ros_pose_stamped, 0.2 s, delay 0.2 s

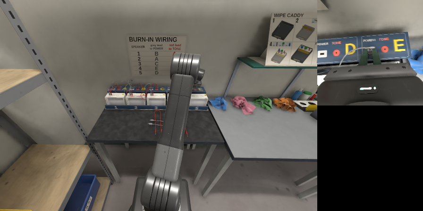R 790 -211 130, 59 0 -81, 3 -100 2, 14. Base. Head 3 38. Camera -83 4 623, 79 4 -62, 5 -100 0
pose: {position: {x: 0.7904, y: -0.2107, z: 0.1302}, orientation: {x: 0.950, y: 0.019, z: 0.310, w: 0.004}}
gripper: {position: 0.0140}
base: {forward: 0.0000, left: 0.0000, turn_left: 0.000}
head: {pan: 0.052, tilt: 0.662}

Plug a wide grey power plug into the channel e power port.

pose: {position: {x: 0.7897, y: -0.2112, z: 0.1280}, orientation: {x: 0.952, y: 0.019, z: 0.305, w: 0.004}}
gripper: {position: 0.0290}
base: {forward: 0.0000, left: 0.0001, turn_left: 0.000}
